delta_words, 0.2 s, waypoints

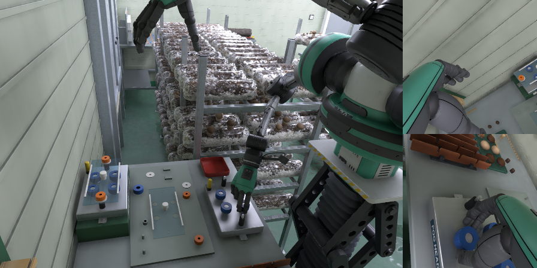R 194 666 707, 0 100 -1, -42 -1 -91, 39, tips 14 19 125, 24 72 125, 6 73 125, -10 43 56, -22 42 51. L -59 115 578, 0 100 0, 98 0 22, 96, tips 15 12 123, 21 -106 124, 4 -106 125, -13 -107 122, -28 -104 102. Base. Camera 720, 3 48 87, 100 -6 0

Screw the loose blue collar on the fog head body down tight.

R left 1 up 1 away 3 ccw 24 open 3t499498499i500502500m500501500r500500500l500500500 L right 1 tipaway 0 B500500500
